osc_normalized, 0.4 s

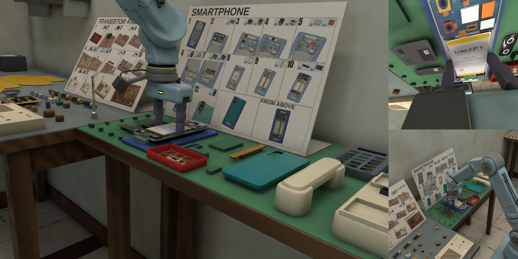R 562 -63 35, 0 0 -100, 0 -100 0, 57. Camera 104 -597 222, 70 66 -28, 69 -72 4

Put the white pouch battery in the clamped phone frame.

[0.000, 0.000, -0.003, -0.001, -0.003, 0.002, -0.86]
